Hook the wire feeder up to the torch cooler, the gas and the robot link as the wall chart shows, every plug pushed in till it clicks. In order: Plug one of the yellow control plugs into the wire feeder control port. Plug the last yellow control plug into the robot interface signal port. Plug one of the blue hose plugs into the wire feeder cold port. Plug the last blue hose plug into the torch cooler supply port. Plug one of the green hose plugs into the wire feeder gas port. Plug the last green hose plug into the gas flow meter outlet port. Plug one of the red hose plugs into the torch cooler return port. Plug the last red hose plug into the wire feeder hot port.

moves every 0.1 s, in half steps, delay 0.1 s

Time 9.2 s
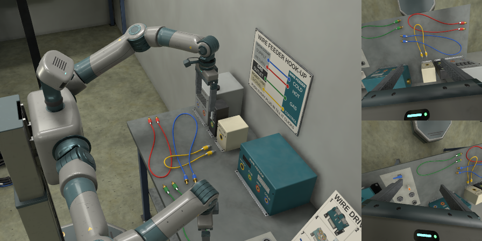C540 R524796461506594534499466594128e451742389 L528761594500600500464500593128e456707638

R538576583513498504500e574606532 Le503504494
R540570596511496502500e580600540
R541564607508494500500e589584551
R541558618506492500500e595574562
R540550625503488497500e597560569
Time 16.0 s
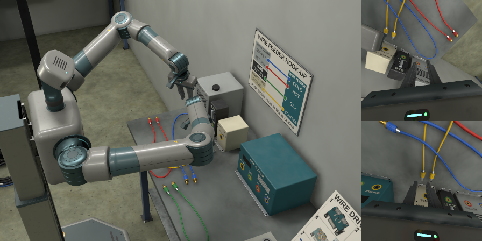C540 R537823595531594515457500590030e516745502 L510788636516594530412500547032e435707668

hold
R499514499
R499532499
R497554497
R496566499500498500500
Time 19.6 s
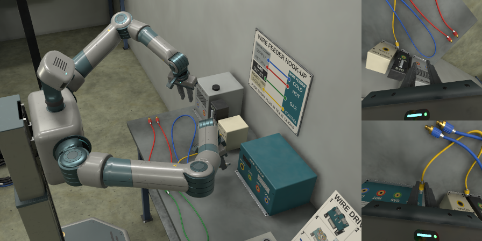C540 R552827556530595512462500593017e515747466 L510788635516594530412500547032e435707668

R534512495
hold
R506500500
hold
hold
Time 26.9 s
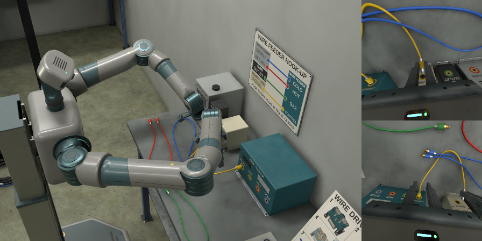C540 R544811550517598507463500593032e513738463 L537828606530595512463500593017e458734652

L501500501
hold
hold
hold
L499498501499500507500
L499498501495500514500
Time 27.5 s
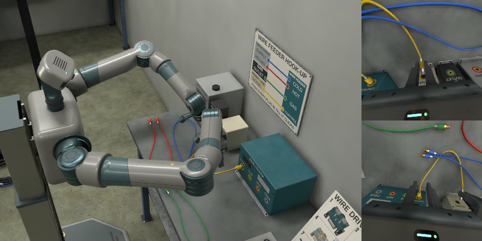C540 R544811550517598507463500593032e513738463 L538829606530595512463500593017e458735651

L499496501489500527500
L499496501484500539500
L500496500481500545500
L499496499481500548500
L497496497482500541500
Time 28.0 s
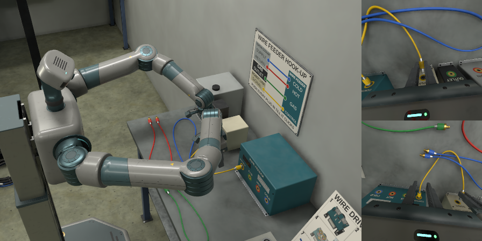C540 R544811550517598507463500593032e513738463 L539829606507600503463499593017e462741646

L497494497486500533500
L496496499491500522500
L497496500494500513500
hold
hold
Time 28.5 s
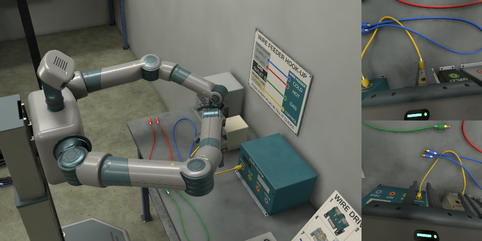C540 R544811550517598507463500593032e513738463 L539829606491600497463500593017e466746638

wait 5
L496496502
hold
hold
hold
R490498502497492503500 L500496503
R485500502496480507500 L506494505
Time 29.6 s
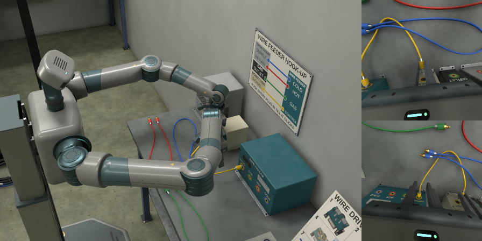C540 R543811550517598506463500593032e513738463 L539828606491599496463500593017e466746638

R475504504492462512500e504504514 L510494507500502500500
R470506503491446516500e505504521 L512496508
R466508505487432518500e507504531 L513496506
R466506505484424521500e509506541 L516498509
R466506505480418519500e510504549 L520498510
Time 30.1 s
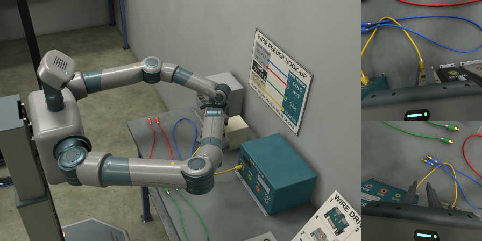C540 R538813551504600503430501571032e514738466 L542828607490599496464500593017e467747635

R466506505478416518500 L523498510
R468506503475416515500 L526498513
R468506503474416514500 L528498514
R470506503472416510500 L532502515
R470508503472416507500 L530500514
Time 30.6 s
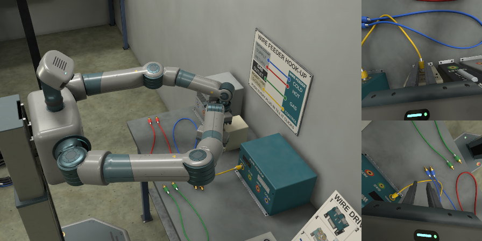C540 R533814551497599488404501528032e516739477 L546827609489599496464500593017e470750626

R470508503470416503500e503492568 L526502513
R469510504470416500500e500486565
R472512504472420499500 L512500508
R469514504476430497500 L503500506
R461514505481450497500 L502500504
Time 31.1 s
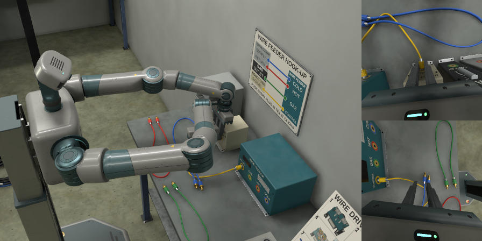C540 R526816552508595471403500475032e516737488 L547827609490599496463500593017e470752623

R455514505489470498500 L502500504
R460510502
R473506503
R486502501
hold
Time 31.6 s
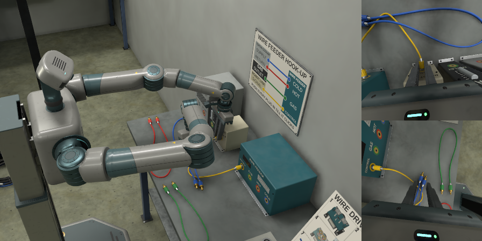C540 R520818552513594468407500462032e516737491 L547827609490599496463500593017e470751626

hold
hold
hold
hold
hold
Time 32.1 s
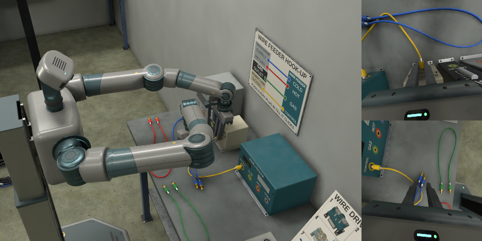C540 R520818552513594468407500462032e516737491 L547827609490599496463500593017e470751626

R501500501
hold
hold
R500500500
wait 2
R508516483500504500492 L500500503500500500515
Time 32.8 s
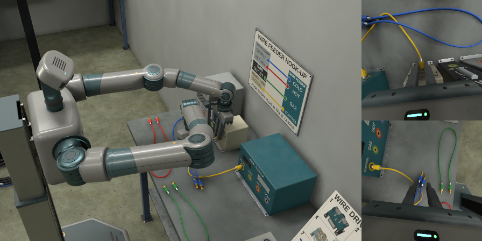C540 R520818552513594468407500463032e516737491 L547827609490599496463500593017e470751626

R515532465500510500500 L499500501
R526552445500518500500 L494500503
R530564430500524500500 L492498503
R533570425501526499500e503542440 L486480501
R532568426501524499500e500536443 L480460498500500500500
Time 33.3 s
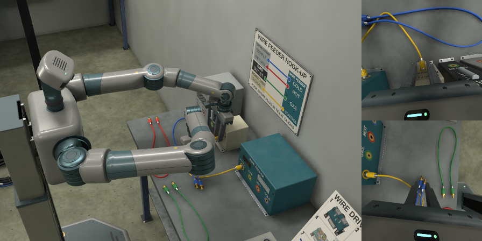C540 R524826544510594467404500471024e517743483 L547828609491600497463500593032e470750628

R520558445e499530462 L466442493501500496500
R510546468500510500500e501530484 L450434493504500490500
R501538487 L440432495505500486500
R499532499 L428440497506500481500
R497530500 L415454496507500477500e441424598
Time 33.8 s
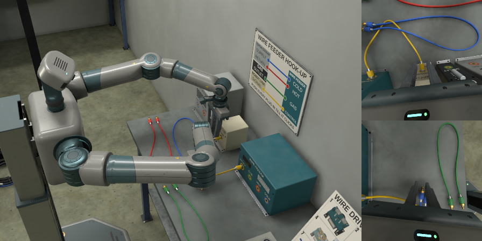C540 R528836536506594466402500480024e517748478 L541817608496600499463499593032e463737642

R499526501 L404466496509500475500e433424595
R497522500 L402474498506500478500
R497518500 L408480498
R497512500 L431486499
R497506500501500499476 L457492499
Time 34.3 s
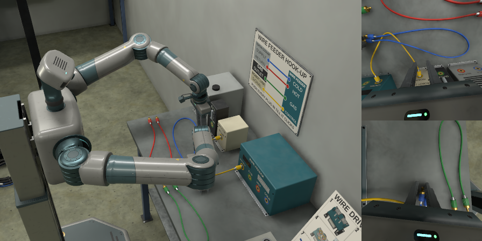C540 R528841536506594466402500480024e517750478 L523811607510599504463500593032e452725658

R496502499 L479496500
R493500499
R491500498
hold
hold
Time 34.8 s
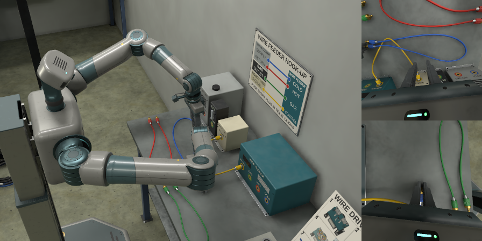C540 R527842536507594467402500480008e517750478 L521811607510599504463500593032e451724659

hold
R500498494
R505498488
R513498480
R521498471
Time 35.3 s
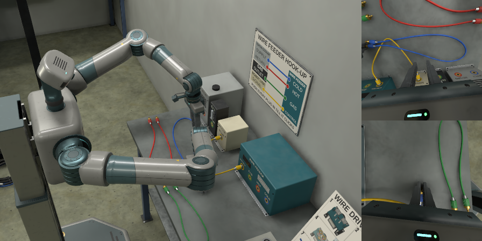C540 R527842535507594467402500480008e517750477 L521811608510599504463500593032e451724659

R528498466
R529498465499500499500
R521498473
R510498482499500499524
R505498491
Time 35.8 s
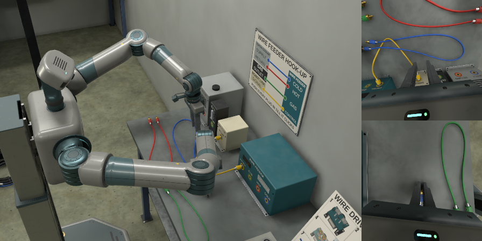C540 R532842529507594466402500480008e516750472 L521811607510599504463500593032e451724659

R500498497
hold
hold
L497498500
hold
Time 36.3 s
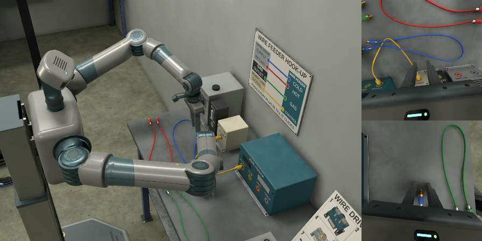C540 R533842529507594466402500480032e516750472 L521811607510599504463500593032e451724659

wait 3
R497498500
hold
hold
R496498510500490500497
R494498519500480500500
R492498533500474500500
R489498542500476500500
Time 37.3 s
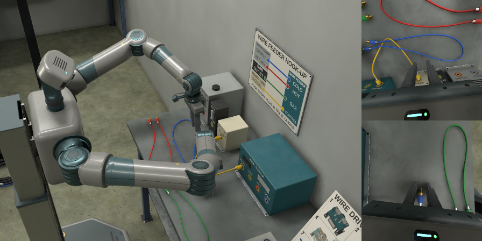C540 R532842531510594467404500473029e516750473 L521811607510599504463500593032e451724659

R488498546
R485498546500490500500
R486498539e503502541
R489498527e503500530
R491500516e500498518
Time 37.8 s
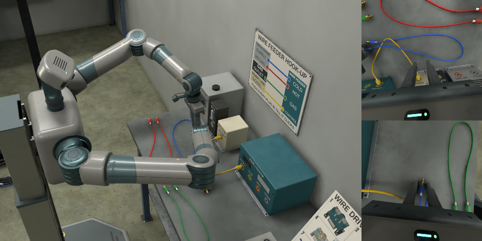C540 R530841539512594467406500466029e517750481 L521811608510599504463500593032e451724659

R493500507500500500471
hold
hold
hold
hold
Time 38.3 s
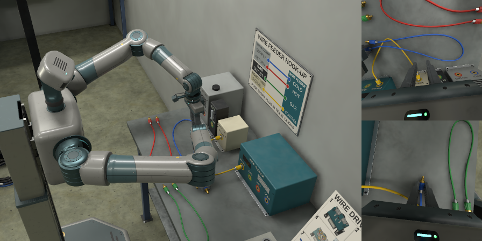C540 R530842539512594467406500466017e517750482 L521811607510599504463500593032e451725659

hold
R497496500
R497480500
R497456500
R501420499500490500500
R503392494500478500500
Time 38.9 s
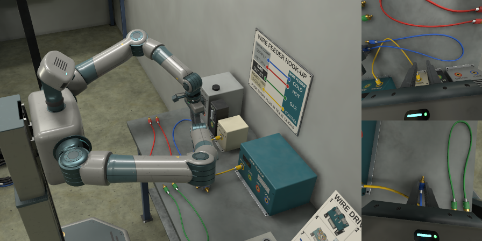C540 R530837540512594467406500465017e517747481 L521811608510599504463500593032e451725659

R513378482500458500500
R525384469500440500500e486430438
R541408451499426501500e482444416
R555434439499420501500e478462402
R560460430500416500500e473484387
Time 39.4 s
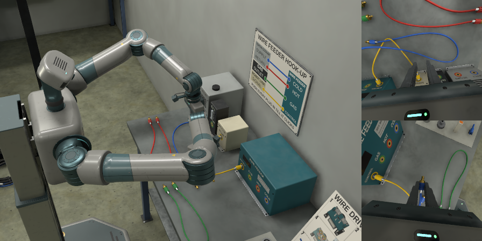C540 R537817532524594475429500429017e514735468 L521811608510599504463500593032e451724659

R564478429499414499500e468496380
R564490426499412499500e463506374
R566496427499412499500e458512379
R564500426500412500500e453518379
R566504424500412500500e449524384
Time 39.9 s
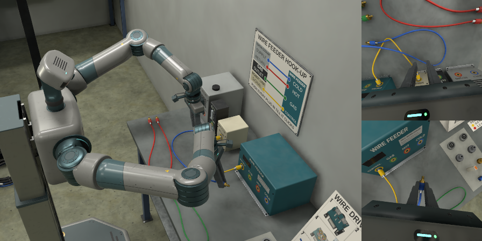C540 R548815520533594490474499404017e507735445 L521811607510599504463500593032e451724659

R570510423501414499500e446528389
R574518421500416497500
R574534427500424497500
R573550437500434497500
R560560457500454497500
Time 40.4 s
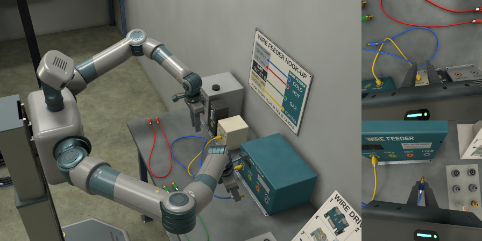C540 R562820506533594509526500403017e498741427 L521811607510599504463500593032e451724659

R546558476
R525544490
R513526498
hold
R499502501
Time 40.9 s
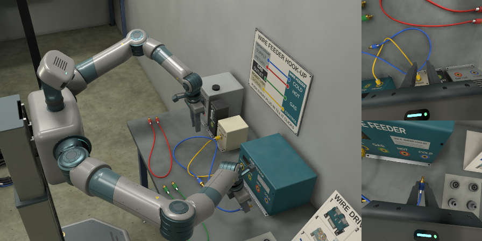C540 R568829503533594512537500407017e498746426 L521811607510599504463500593032e451724659

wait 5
R496496502
hold
hold
R499496501499498501500
hold
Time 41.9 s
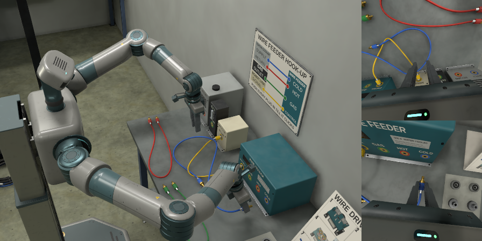C540 R568829503533594512537500407017e498746427 L521811607510599504463500593032e451724659

hold
R496496502500500500500
hold
hold
hold
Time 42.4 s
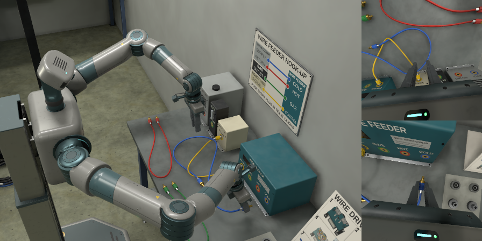C540 R568829503532594512537500407017e498746427 L521811607510599504463500593032e451724659

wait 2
R501498501 L497498500
R519498512 L497498489499492501500
R539500522501498499500 L496500475499484504500
R555498528e532500551 L496500456496468507500
R561498528e536496559 L497502444495452512500
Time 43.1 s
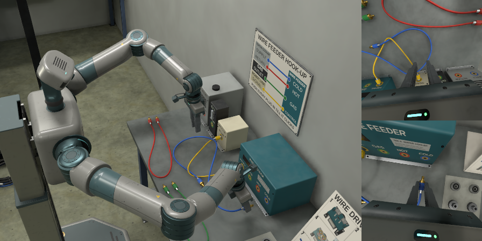C540 R571829504532594513537500407017e500746430 L520811605508600504459500591032e452724657

R556496524e529498551 L497502435491438513500
R546496520 L495504431488428516500
R535494518 L495502431484424515500
R528496514 L494504432482420514500
R525496512499500499500 L495504437482420511500
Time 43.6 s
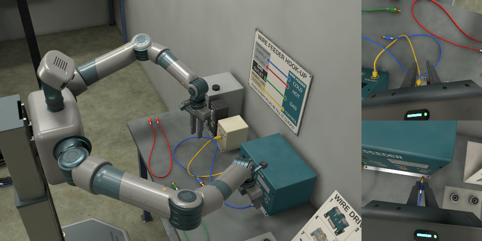C540 R582829508532594513538500407017e505746438 L520812593498600498425500566032e458726648

R525498512 L497504438481420509500
R526498513 L496504439479420508500e508510491
R528498514 L497504438478420507500e503506497
R530498514 L497506438478420504500
R530498514 L498508436477420501500
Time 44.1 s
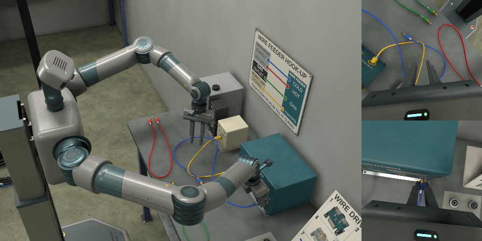C540 R586829510532594512538500407017e507746443 L520813581497599484402500519032e459727647

R529498513 L498510434477420498500
R523498510 L501512431477422498500
R512498505 L499512426479426497500
R504498501 L499514426483436495500
L499516429487454496500e511476464
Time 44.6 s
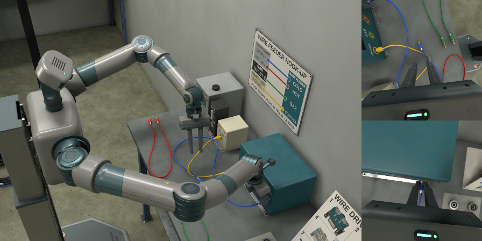C540 R587829511531594512537499407017e508747444 L520815566511595472407500464032e459724646

R503498503 L498514436
L498510455
L497504473
L497502489
hold
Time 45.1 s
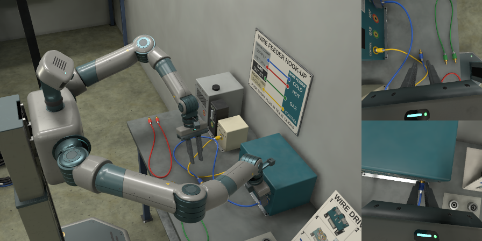C540 R587829511531594512537499407017e508746444 L520817558515594470411500454032e461722640

hold
hold
R504498504503500497515 L508502483500500500494
L517510467500498500500
R500498503501500499500 L522534455500496500500
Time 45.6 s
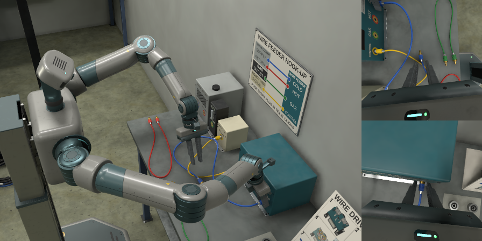C540 R588829511532594513537500407032e508746444 L521818555515594470411499454026e462723638

R497496500 L522558455500494497500
R493482499 L515578468
R486464495 L508586483
R467436489499506501500 L501580493
R445418480497514506500e483456474 L499570499
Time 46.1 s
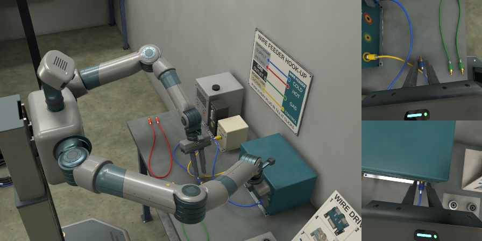C540 R587825511533594513537500407032e507745442 L524832550517594470413500451026e466731632

R419426470495532514500e483452477 L496556499500500500500
R402444462493548523500 L497546500
R393466460494560530500 L497532500
R393480457496568534500 L499522501
R390486457498570536500 L499512501
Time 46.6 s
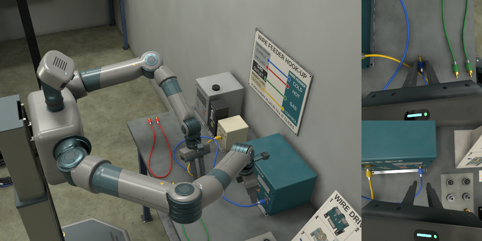C540 R568815503520598502504501400032e503737436 L524841549516594470413500452026e468737630

R395486459500570535500e489486485 L499504501500500500474
R425480473503564532500e496488496
R463476488504556528500
R504478504504538520500
R529482516502522513500
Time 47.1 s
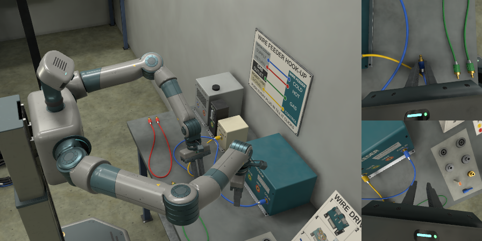C540 R559812500502600500468500405032e502735435 L524841549516594470413500452018e468738630

R530490514
R520494513
R509496505
hold
hold
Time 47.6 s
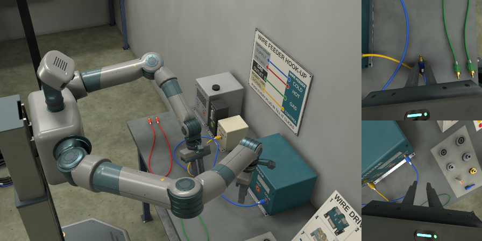C540 R563811501500600500465500406032e504735440 L524841549516594470413500452018e468738630

hold
L495480509
L491456516e491468513
L484418526e480446531
L478386537e470426543
L471362544500498500500e459416554
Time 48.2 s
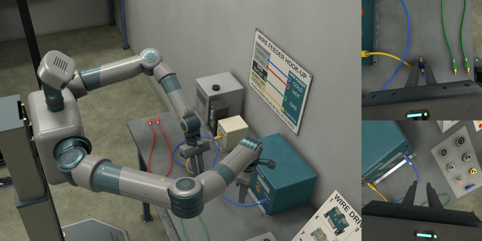C540 R563811501500600500465500406032e504735440 L522830553517594470413500451018e465730634

L470346551500494500500e451408558
L467340557500486500500e441398557
L467342567500478500500e433396556
L465360590500468500500e424402563
L462386614500462503500e416416572
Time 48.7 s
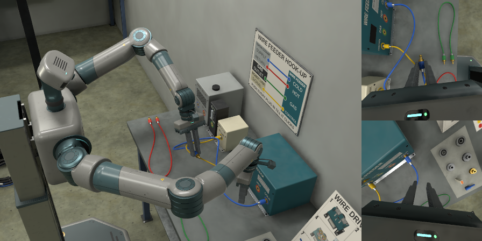C540 R563811501500600500465500406032e504735440 L518804564521594472418501443018e453710645

L462424641502456504500e412436582
L464454656502450504500
L467476664501448501500
L467488667501446501500
L467494667501444501500e413478572
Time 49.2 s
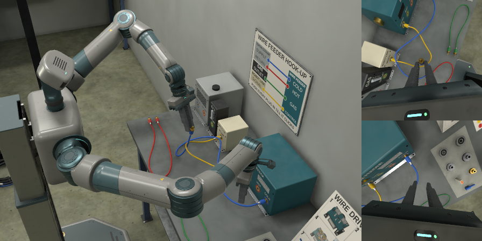C540 R563811501500600500465500406032e504735440 L512794592527594479440500420018e436700662

L467496667501442501500e414484568
L467498667501440501500e419506575
L467502667501440501500e422532583
L467506667501440501500e424546585
L469510669501440501500e426556582
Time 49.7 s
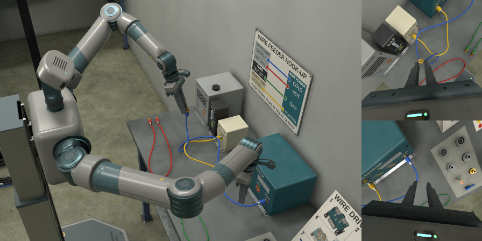C540 R563811501500600500465500406032e504735439 L506794627533594492478499402018e419701678

L469510669504442501500e426556576
L469512669504444501500e431556567
L472522666503446500500e435566563
L473540659501448501500
L482576630501452501500e477576541
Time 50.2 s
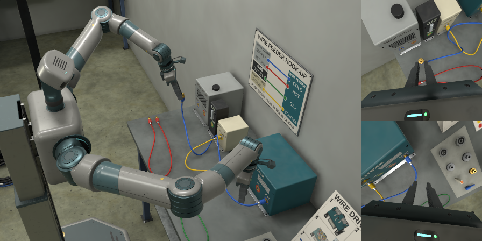C540 R563811501500600500465500406032e504735439 L501798658533594504514499401018e405713691

L494612597503456500500e504590531
L503634556503462500500e529590518
L509640532503468500500e543578506
L509620514e541562499
L506596505501488499500e535548497
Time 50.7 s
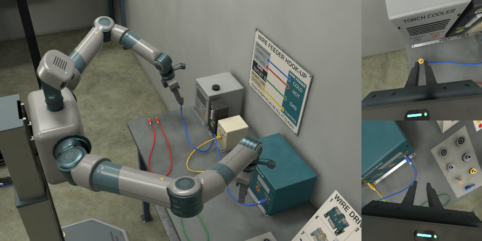C540 R563811501500600500465500406032e504735440 L502820668530595511535500406018e408728695

L504562501e525532496
L501534501
L500516500
hold
hold
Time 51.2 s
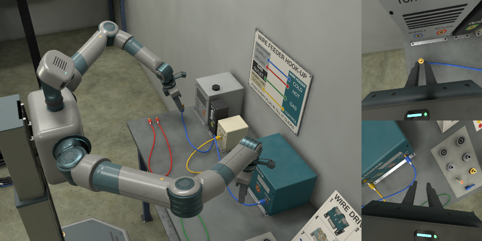C540 R563811501500600500465500406032e504735440 L502828668531594512537500407018e411731695

hold
hold
L497500500500484500500
L497500500500466500500
L497500500500442500500
L496500502500424500500e554494470
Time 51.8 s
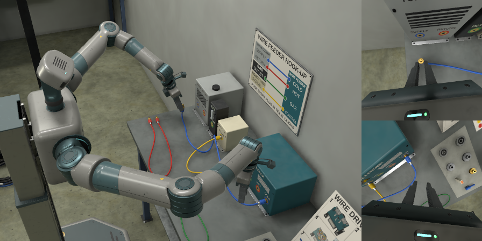C540 R563811501500600500465500406032e504735440 L502829668529594516549500413018e413732694

L496502504501412499500
L496502507503406500500
L495506509503408500500
L496508510503412500507
L495516514501424499500e554512468
